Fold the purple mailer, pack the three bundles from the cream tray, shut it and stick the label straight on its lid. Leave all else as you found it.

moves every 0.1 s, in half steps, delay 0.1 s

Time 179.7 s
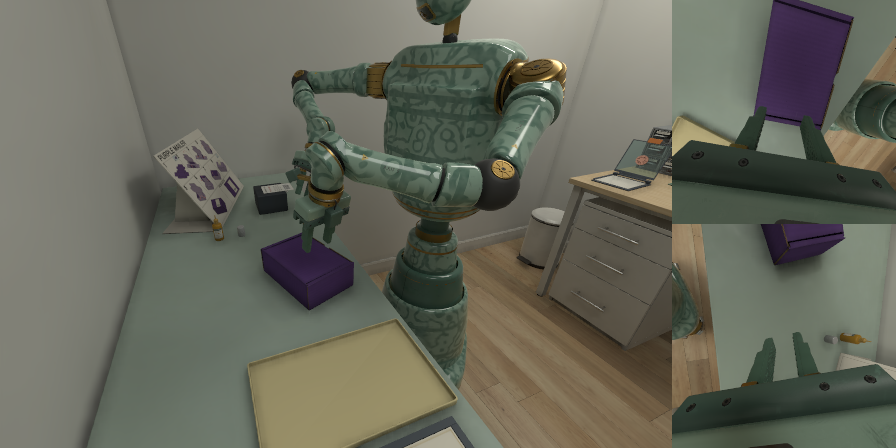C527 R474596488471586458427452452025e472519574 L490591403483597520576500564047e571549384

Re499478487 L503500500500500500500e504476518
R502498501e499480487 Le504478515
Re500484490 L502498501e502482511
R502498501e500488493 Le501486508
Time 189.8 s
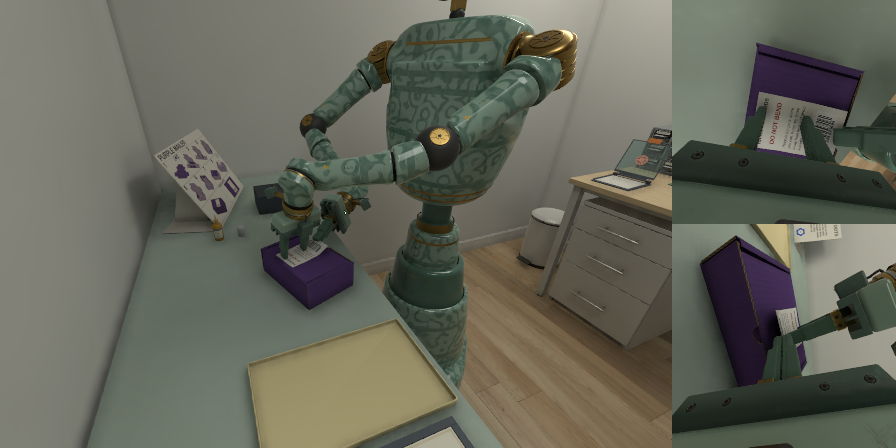C527 R487606431449537423471408475000e482551528 L473608422484597520576500565047e553541413

R501488498498500503514
R503484500496500502512 L501510498
R511492508
R520492517
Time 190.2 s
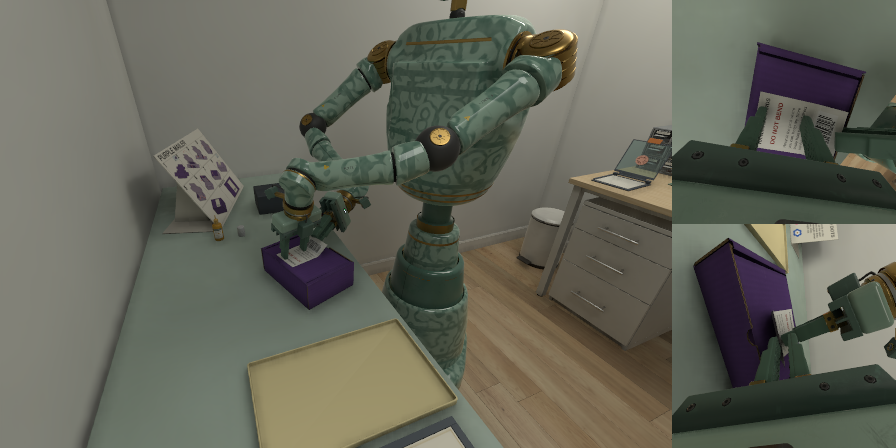C527 R487604431448536422472407476012e482550528 L473608422483597519576500565046e553541413

R526490526
R529492525
R518496516
hold
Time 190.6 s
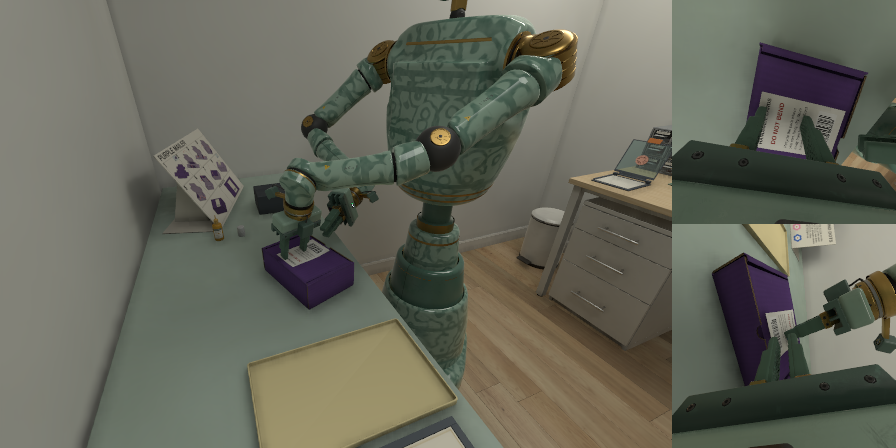C527 R493602436449536422472407476012e483552532 L473608422483597519576501565047e554541413

hold
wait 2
R489470512513498485528e469460509 L504492501499500502500
R477444525523496472500e443424528 L508478506498498503500
R459446540518492471500e444412551 L515482513498498503500
